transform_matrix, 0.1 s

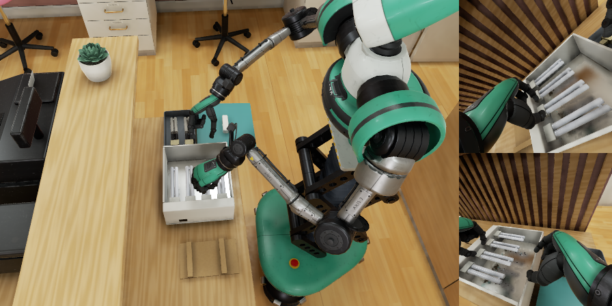R 462 -83 133, -3 66 -75, 100 4 0, 27, tips 12 18 124, 15 76 125, 6 43 74, -10 40 66, -22 39 60. L 453 115 119, 1 12 -99, -100 -7 -2, 14, tips 20 -29 124, 18 -70 126, 6 -45 62, -10 -43 56, -22 -42 51. Base. Camera 426 716 1134, -4 -58 -81, -100 4 2
right matrix: -0.035 0.999 -0.027 0.462 0.747 0.044 0.664 -0.083 0.664 0.003 -0.747 0.133; gripper: 0.027; thumb: 0.012 0.018 0.124; index: 0.015 0.076 0.125; middle: 0.006 0.043 0.074; ring: -0.010 0.040 0.066; little: -0.022 0.039 0.060
left matrix: 0.067 -0.998 0.008 0.453 -0.990 -0.065 0.124 0.115 -0.123 -0.016 -0.992 0.119; gripper: 0.014; thumb: 0.020 -0.029 0.124; index: 0.018 -0.070 0.126; middle: 0.006 -0.045 0.062; ring: -0.010 -0.043 0.056; little: -0.022 -0.042 0.051
base: 0.000 0.000 0.000

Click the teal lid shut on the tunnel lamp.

right matrix: -0.044 0.999 -0.016 0.440 0.774 0.044 0.632 -0.127 0.632 0.016 -0.775 0.144; gripper: 0.007; thumb: 0.016 0.033 0.122; index: 0.016 0.062 0.123; middle: 0.007 0.043 0.071; ring: -0.010 0.040 0.063; little: -0.021 0.039 0.057
left matrix: 0.067 -0.998 0.012 0.452 -0.997 -0.067 0.028 0.121 -0.027 -0.014 -1.000 0.146; gripper: 0.030; thumb: 0.016 -0.015 0.124; index: 0.016 -0.079 0.125; middle: 0.006 -0.043 0.069; ring: -0.010 -0.042 0.059; little: -0.022 -0.040 0.056
